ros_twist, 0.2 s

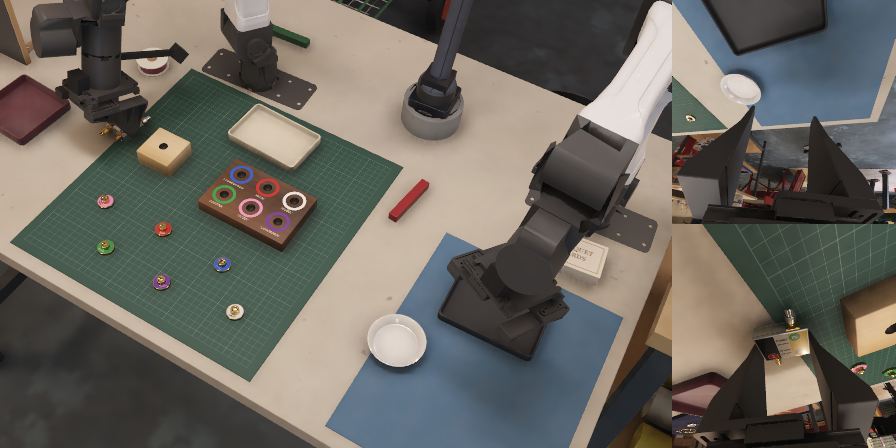R 273 -426 14, 29 -1 -96, 29 95 8, 49. L 383 244 132, 26 -19 -95, 50 86 -4, 61. Camera 930 248 963, -55 -24 -80, -46 89 5

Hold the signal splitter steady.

right_twist: {linear: {x: -0.013, y: 0.008, z: 0.060}, angular: {x: 0.05, y: 0.07, z: 0.00}}
right_gripper: {position: 0.044}
left_twist: {linear: {x: 0.004, y: -0.032, z: -0.020}, angular: {x: -0.02, y: -0.09, z: -0.27}}
left_gripper: {position: 0.059}
